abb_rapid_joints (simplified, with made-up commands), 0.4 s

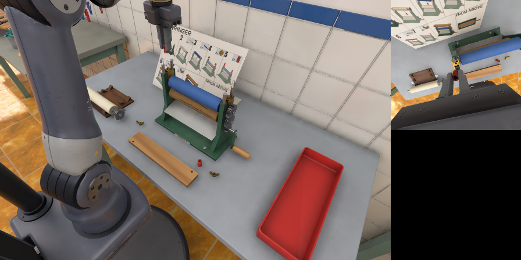R joints -18 22 62 0 95 18, 491 136 314, 1 0 -100, 0 -100 0, 15. Torso joints 393. Camera 42 -352 607, 54 43 -73, 63 -77 2
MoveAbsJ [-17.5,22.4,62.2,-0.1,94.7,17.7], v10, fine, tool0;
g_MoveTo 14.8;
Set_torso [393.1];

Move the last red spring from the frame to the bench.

MoveAbsJ [-19.2,16.4,69.1,-0.2,94.1,19.4], v150, fine, tool0;
g_MoveTo 0.0;
